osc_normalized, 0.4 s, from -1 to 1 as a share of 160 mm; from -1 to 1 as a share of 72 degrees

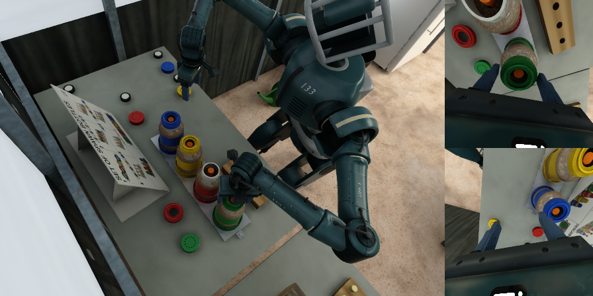R 436 -118 241, -1 -1 -100, 63 78 -1, 76. L 396 276 170, 0 0 -100, -97 24 0, 76. Base. Camera 616 550 996, -24 -47 -85, -95 28 12

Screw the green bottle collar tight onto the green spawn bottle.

[0.000, 0.000, 0.000, 0.000, 0.000, 0.000, -0.39, 0.001, 0.000, 0.002, 0.000, -0.001, 0.423, 0.09, 0.000, 0.000, 0.000]
